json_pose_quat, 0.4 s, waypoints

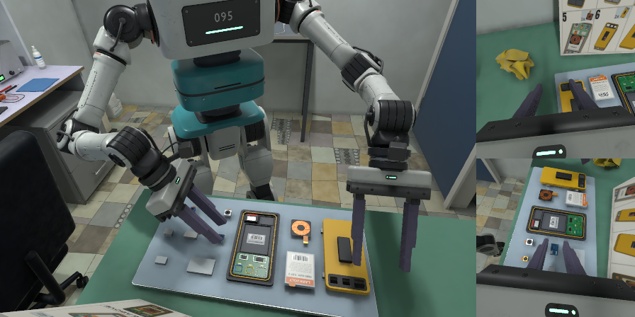R 511 -162 53, 28 49 -83, 86 -50 0, 38. L 720 86 89, 54 -32 -78, -51 -86 0, 70. Base. Camera 931 -235 585, -74 24 -62, 34 94 -6
{"right": {"position": [0.511, -0.162, 0.053], "rotation": [0.147, -0.829, -0.476, -0.253], "gripper": 0.038}, "left": {"position": [0.720, 0.086, 0.089], "rotation": [0.088, 0.910, -0.249, 0.321], "gripper": 0.070}, "base": [0.000, 0.000, 0.000]}

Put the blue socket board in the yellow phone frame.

{"right": {"position": [0.510, -0.163, 0.040]}}
